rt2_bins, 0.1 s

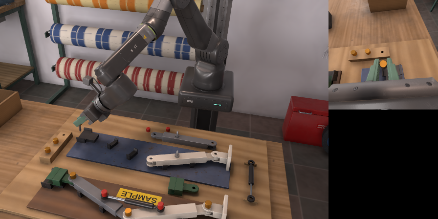R 606 -414 111, -4 -73 -68, -100 6 0, 17. Base. Camera 1377 15 717, -82 -14 -55, -19 98 3

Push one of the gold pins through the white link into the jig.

0 128 151 129 128 128 139 255 128 128 128
